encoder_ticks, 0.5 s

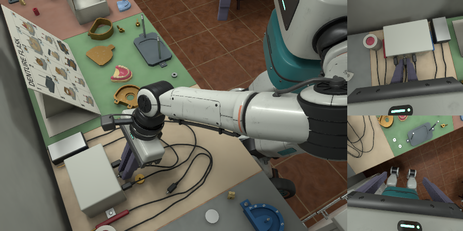R joints 126 14 -83 100 -52 98 -89, 305 -1 1041, 0 0 -100, 0 -100 0, 128. L joints -43 129 26 103 -93 54 -104, 537 414 833, 36 23 -91, 52 -85 -1, 12. Torso joints 240. Camera 387 670 1501, 5 -54 -84, -100 -6 -2
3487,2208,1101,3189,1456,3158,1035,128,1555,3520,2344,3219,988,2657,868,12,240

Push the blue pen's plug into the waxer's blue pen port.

3486,2206,1100,3186,1455,3158,1033,128,1537,3528,2347,3184,983,2639,856,0,240
